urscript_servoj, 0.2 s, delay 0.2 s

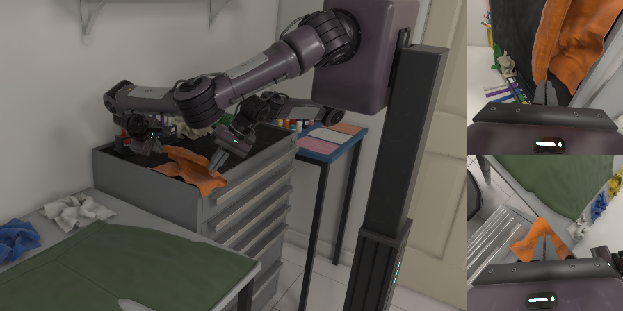R joints 20 0 -69 97 -17 -74 127, 355 214 1030, 38 38 -85, 49 70 53, 3. L joints 49 46 -54 64 -67 18 108, 568 210 1027, 13 -71 -69, -15 67 -72, 2. Torso joints 929. Base. Camera -286 1139 1545, 49 -78 -39, -83 -55 7
servoj([0.3575, 0.0053, -1.2109, 1.6922, -0.2885, -1.2905, 2.2103]) # right
rq_move(249) # right
servoj([0.8487, 0.7951, -0.9467, 1.1146, -1.1612, 0.3202, 1.8818]) # left
rq_move(251) # left
set_torso([0.929])
set_base([0.000, 0.000, 0.0000])

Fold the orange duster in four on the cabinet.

servoj([0.4095, -0.0083, -1.3348, 1.5908, -0.1467, -1.1787, 2.2952]) # right
rq_move(251) # right
servoj([0.8456, 0.7452, -0.9865, 0.9023, -1.1292, 0.4876, 1.7228]) # left
rq_move(255) # left
set_base([0.000, 0.000, 0.0004])
